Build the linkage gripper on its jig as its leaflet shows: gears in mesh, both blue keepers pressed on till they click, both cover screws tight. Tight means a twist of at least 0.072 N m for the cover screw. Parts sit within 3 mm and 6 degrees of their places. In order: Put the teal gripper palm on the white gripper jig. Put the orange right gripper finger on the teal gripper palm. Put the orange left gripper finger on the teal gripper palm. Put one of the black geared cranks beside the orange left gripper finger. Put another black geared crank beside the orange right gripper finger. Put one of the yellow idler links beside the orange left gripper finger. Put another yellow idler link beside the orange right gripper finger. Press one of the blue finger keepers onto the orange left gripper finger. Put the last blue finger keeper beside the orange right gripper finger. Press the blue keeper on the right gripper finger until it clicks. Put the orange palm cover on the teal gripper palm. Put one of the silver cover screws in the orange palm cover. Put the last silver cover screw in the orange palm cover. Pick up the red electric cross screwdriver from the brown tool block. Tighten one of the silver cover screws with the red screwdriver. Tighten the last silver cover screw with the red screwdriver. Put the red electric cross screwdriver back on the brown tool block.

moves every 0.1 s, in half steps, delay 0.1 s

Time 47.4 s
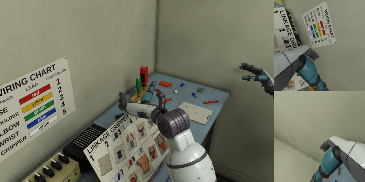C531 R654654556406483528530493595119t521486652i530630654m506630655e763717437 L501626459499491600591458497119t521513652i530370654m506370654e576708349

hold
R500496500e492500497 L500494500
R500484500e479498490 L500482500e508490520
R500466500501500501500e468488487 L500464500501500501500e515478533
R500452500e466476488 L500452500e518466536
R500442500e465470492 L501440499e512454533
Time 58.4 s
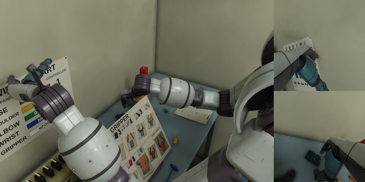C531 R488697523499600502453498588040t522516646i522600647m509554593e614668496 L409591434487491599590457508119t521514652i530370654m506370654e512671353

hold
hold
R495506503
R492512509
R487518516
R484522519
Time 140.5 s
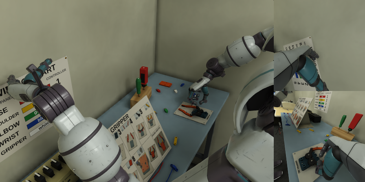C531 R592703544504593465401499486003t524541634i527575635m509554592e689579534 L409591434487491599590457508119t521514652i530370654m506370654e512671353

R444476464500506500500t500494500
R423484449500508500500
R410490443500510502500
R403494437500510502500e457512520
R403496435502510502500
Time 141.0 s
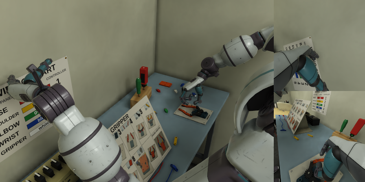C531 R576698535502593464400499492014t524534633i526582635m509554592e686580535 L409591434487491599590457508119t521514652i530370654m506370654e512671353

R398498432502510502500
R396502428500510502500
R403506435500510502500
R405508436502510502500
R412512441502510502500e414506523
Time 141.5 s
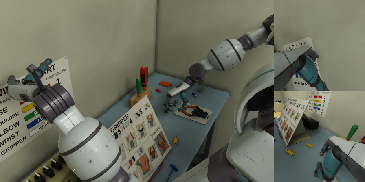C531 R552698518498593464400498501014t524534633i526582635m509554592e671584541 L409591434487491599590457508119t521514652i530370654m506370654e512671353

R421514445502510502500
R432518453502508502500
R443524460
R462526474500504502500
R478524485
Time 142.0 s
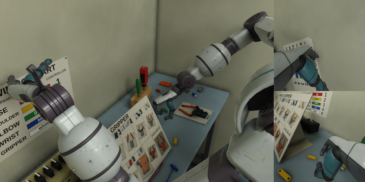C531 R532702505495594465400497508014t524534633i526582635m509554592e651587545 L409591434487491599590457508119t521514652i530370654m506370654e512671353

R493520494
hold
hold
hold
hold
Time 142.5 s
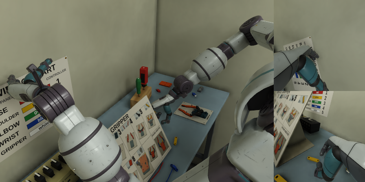C531 R529706503493594465400496509014t524534633i526582635m509554592e648591545 L409591434487491599590458508119t521514652i530370654m506370654e512671353

hold
R496506497500502498500
R489514492
R484522487
R482524486
R487524485
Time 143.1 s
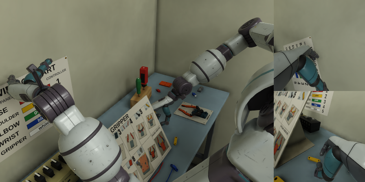C531 R527708502494594465401497510014t524534633i526582635m509554592e646594545 L409591434487491599590457508119t521514652i530370654m506370654e512671352

R494524489e493522496
R500520492502502500500e496516497
R501516496e496512499
R500510498500500500500e498508500
R500508500
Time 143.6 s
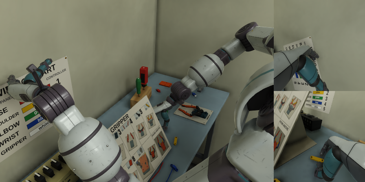C531 R526714499494594466401497511014t524534633i526582635m509554592e644599544 L409591434487491599590458508119t521514652i530370654m506370654e512671353

hold
hold
hold
R500506500
R500508500t499500500
hold
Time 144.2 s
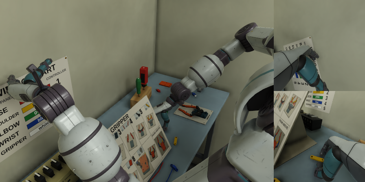C531 R526714499494594466401498510014t525534633i526582635m509554592e644600544 L409591434487491599590458508119t521514652i530370654m506370654e512671353

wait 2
Rt499499501
Rt499501501i500498500
R500502502t499504501i500495500
R500496502
Ri501495500
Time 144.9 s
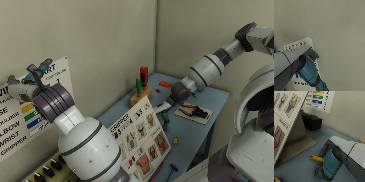C531 R526714499495594466401498510011t525536633i526579635m509554592e643600544 L409591434487491599590457508119t521514652i530370654m506370654e512671353

R498498500t500502500i501495500
Rt500502500i500495500
Rt500502500i500495500
Rt500503500i500495500
Rt500504500i500495500
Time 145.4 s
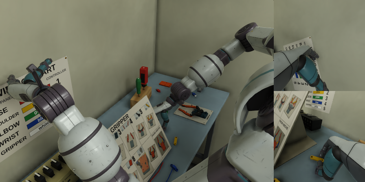C531 R526714499494594466401498510003t524540633i527572635m509554592e644600544 L409591434487491599590458508119t521514652i530370654m506370654e512671353

Rt500504500i500495500
Rt500500499i500499499
Rt501502498i501498498m500500499
Rt501503498i501497498m500500496
R500500500t501504499
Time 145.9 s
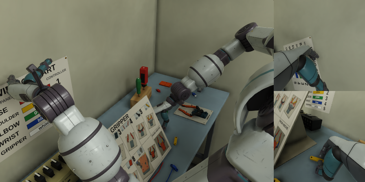C531 R526714499494594466401498510000t524541633i527569635m509554592e644600544 L409591434487491599590457508119t521514652i530370654m506370654e512671353

Rt500505499i500496499m500500496
Ri500495498m500500496
Rt501506498i501494497m500500496
Rm500500496
R500498500t501506498i501494497m500500496
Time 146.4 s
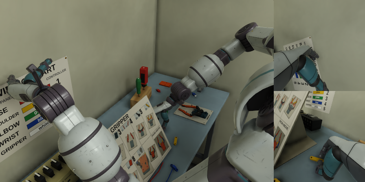C531 R526714499494594466401498510000t524542633i527569636m509554585e644599544 L409591434487491599590458508119t521514652i530370654m506370654e512671353

R500492500t500504499i500496498m500500496
R500480500t500503499m500501498
R504468503500502500500m500500501
R514458509500510500500
R529454516500518500500m500500502
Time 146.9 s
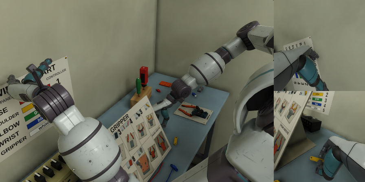C531 R526709500494594466401497511000t524542634i527569636m509555582e646598544 L409591434487491599590458508119t521514652i530370654m506370654e512671353

R546460526500528500500
R555466532498534500500t501504498i501496498
R562476535498538500500i501495498m500500499
R562482537500540500500t501505498i501495497m500500498
R562488537500540500500t501506498i501494497m500501497
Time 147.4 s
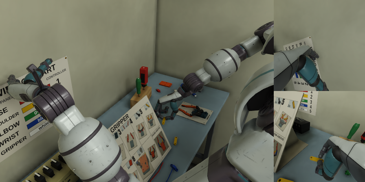C531 R538700507485594469408498538000t524542634i527569636m509555583e666596541 L409591434487491599590458508119t521514652i530370654m506370654e512671353

R560490537500540500500m500501497
R560492537500540498500t501507497
R560496537500540498500
R560496537500540500500i501493496m500500499
R560498537500540500500
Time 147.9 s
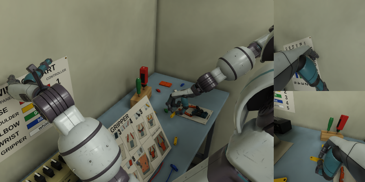C531 R553697518475594476427498568000t524542634i527569636m509556579e681590536 L409591434487491599590458508119t521514652i530370654m506370654e512671353

R560500535500540498500
R560502535500540498500
R560504535500540498500
R560506535500540498500
R560508537500540498500
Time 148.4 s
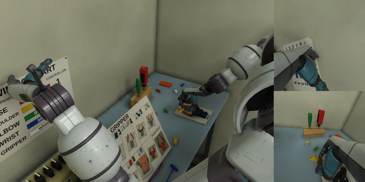C531 R568697527468594486455498589001t524542634i527569636m509556579e689583534 L409591434487491599590458508119t521514652i530370654m506370654e512671353

R558512534498540498500
R553516531498536498500
R546522526500530498500
R529526516500520498500
R515526507500510498500
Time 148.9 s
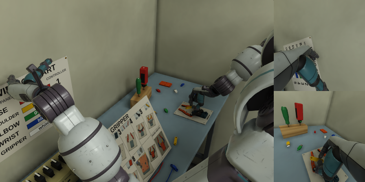C531 R581701536466594495484499599001t524542634i527569636m509556579e691580532 L409591434487491599590458508119t521514652i530370654m506370654e512671353

R504516503
Rt501505498i501495497
Rt501503499i501496498m500500501
Rm500499503
Rm500499504
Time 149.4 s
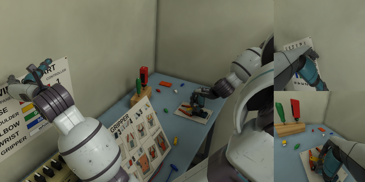C531 R582703536466594496486499599001t524541634i527569636m509556579e690582533 L409591434487491599590458508119t521514652i530370654m506370654e512671353

hold
hold
R500506502500502500500
R498510502500504498500
R498512502500504498500
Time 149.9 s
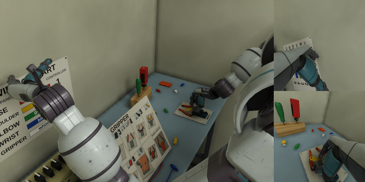C531 R582704536466594497487499599000t524541634i527569636m509555583e690582533 L409591434487491599590458508119t521514652i530370654m506370654e512671353

hold
R500504502
hold
hold
hold
hold
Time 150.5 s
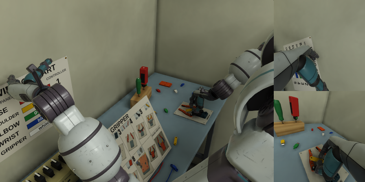C531 R582705537467594497488499599000t524541634i527569636m509555583e689584533 L409591434487491599590458508119t521514652i530370654m506370654e512671353

R500500500498500502500
R500500500495498505500
R502500502495498505500
hold
hold
hold
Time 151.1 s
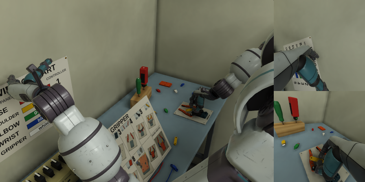C531 R582705537465593494487501599000t524541634i527569636m509555583e690583533 L409591434487491599590458508119t521514652i530370654m506370654e512671353

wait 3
R500502500
hold
R498504498
R498506500
R500506500
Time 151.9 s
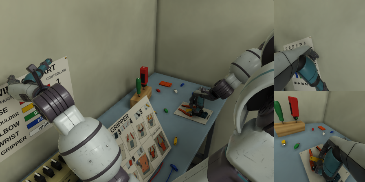C531 R582706537465593494487501599000t524541634i527569636m509555583e690583533 L409591434487491599590457508119t521514652i530370654m506370654e512671353

R502504500
hold
R500502500
hold
hold
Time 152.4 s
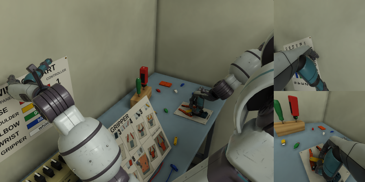C531 R582707537465593494487501599000t524541634i528569636m509555583e690584533 L409591434487491599590458508119t521514652i530370654m506370654e512671353

hold
R500504500
R500508500
R500512500
R500510500
R500506498500498502500
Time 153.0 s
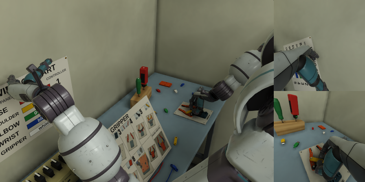C531 R582709537465593494488501599000t524541634i528569636m509555583e689585533 L409591434487491599590457508119t521514652i530370654m506370654e512671353

R500504498
R500502500500500500500
hold
Rt500504498m500500501
Ri501495497m499500500
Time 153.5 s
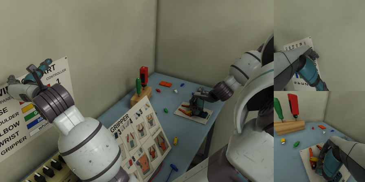C531 R582709537464593494487501599000t525541634i528569636m509555583e689585533 L409591434487491599590457508119t521514652i530370654m506370654e512671353

Ri501496498m500500499
Rt500501500i500499500m500500499
R500500500t500499500i500501500
hold
Rt500498500i500501500
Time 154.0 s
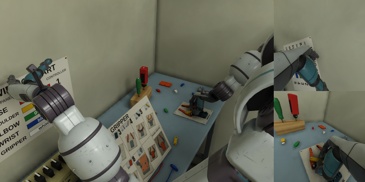C531 R582709537464593494487501599000t525541634i528569636m509555582e689585533 L409591434487491599590457508119t521514652i530370654m506370654e512671353

Rt500498500i500502500
Rt500496500i499504500
Rt500495501
hold
Rt500496501
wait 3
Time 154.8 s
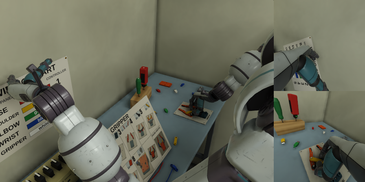C531 R582709537464593494487501599007t525537633i527574636m509555582e689585533 L409591434487491599590457508119t521514652i530370654m506370654e512671353

R500498498t499498501
R500494498
R500484498
R500476498
R500470500t500500501i500501500m500500503
R500472502t500503500i500502500m500499506
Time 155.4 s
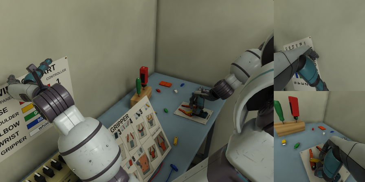C531 R582706536464593494487501599009t524535634i527574636m509555582e690583533 L409591434487491599590458508119t521514652i530370654m506370654e512671353

R500482502498500500500t500505499i500502499m500500507
R500494500t500505499m500500507
hold
hold
R497488495500496500500t500498500i500503500m500500501
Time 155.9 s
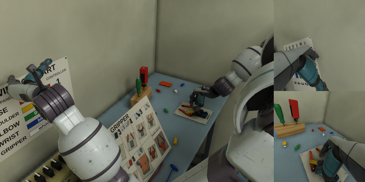C531 R582703537464593493487502599004t524540634i527576635m509554592e691580533 L409591434487491599590457508119t521514652i530370654m506370654e512671353

R492478488500492500500t500494500i499506500
R485474472502482500500t500493500i499506500m500500501
R476480456502474500500i499504500
R470486445502466500500
R465492440502462500500
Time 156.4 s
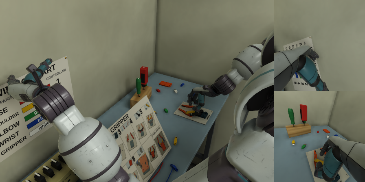C531 R578698530466593490473501596014t524534633i526582635m509554593e692578532 L409591434487491599590458508119t521514652i530370654m506370654e512671353

R464496437502460500500
R464498437500460500500
R466498438500458502500
R466500438500458502500
R464504436502460502500
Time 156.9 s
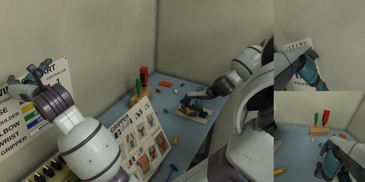C531 R570697514471594480441499581015t524534633i526582635m509554593e690581533 L409591434487491599590457508119t521514652i530370654m506370654e512671353

R462506435502460502500e478524510
R464506436502460502500
R460506435502456502500
R461512433500458500500
R464516437500460500500
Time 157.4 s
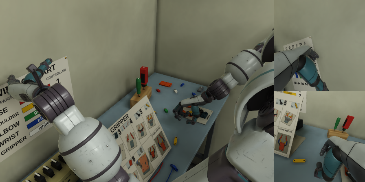C531 R561699497479594473417497555015t524534633i526582635m509554593e685588535 L409591434487491599590457508119t521514652i530370654m506370654e512671353

R468520445500464502500
R473524454500470502500
R484526470500482502500
R491524484500490500500
R499516494
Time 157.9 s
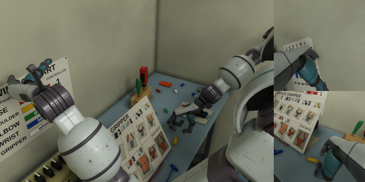C531 R554705485486594469406497533015t524534633i526582635m509554593e676597537 L409591434487491599590457508119t521514652i530370654m506370654e512671353

hold
hold
hold
R492508498
R487514495
R481522492
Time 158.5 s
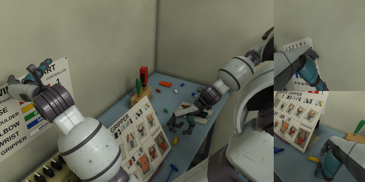C531 R554706484486594469405497532015t524534633i526582635m509554593e675599537 L409591434487491599590458508119t521514652i530370654m506370654e512671353

R479524492
R484524489
R492522488
R498518491502500502500
R499514496
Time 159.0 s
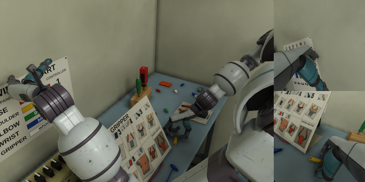C531 R550712482487594468405497532015t524534633i526582635m509554593e670605537 L409591434487491599590457508119t521514652i530370654m506370654e512671353

R500512500
R500510500
hold
hold
hold
Rt499500501
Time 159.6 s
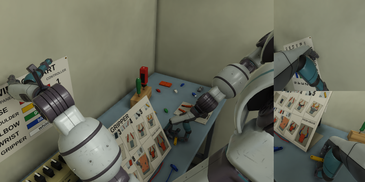C531 R550714481486594469405496532014t525534633i526582635m509554593e670607536 L409591434487491599590457508119t521514652i530370654m506370654e512671353

Rt499501501i500498500
R500500502t500505501i501495500
R500496502
Rt500504500i501495500
Ri500495500
Ri500495500
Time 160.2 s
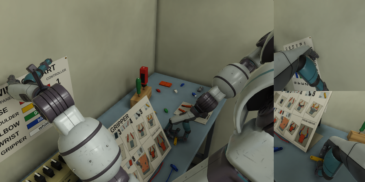C531 R550714482486594469405496532007t525539633i527577635m509554593e670607536 L409591434487491599590457508119t521514652i530370654m506370654e512671353

Rt499501500i500495500
Rt500503500i501495500
Rt500504500i501495500
Rt500505500i500495500
Rt500500499i500499500
